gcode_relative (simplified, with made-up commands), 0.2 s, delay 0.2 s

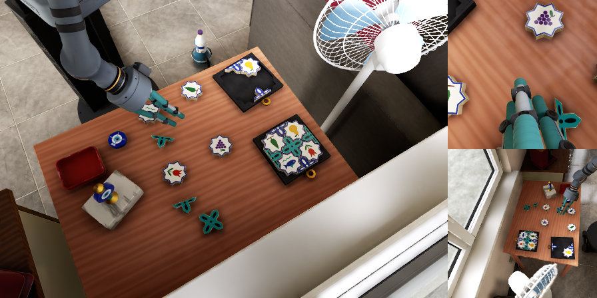R 566 -48 63, 43 38 -82, 88 -39 29, 24. Base. Camera 944 -285 836, -24 31 -92, 75 66 2

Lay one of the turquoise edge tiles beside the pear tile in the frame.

G91 G1 X1.4 Y-14.5 Z-1.9 A-0.2 B0.2 C-2.1 S24.2
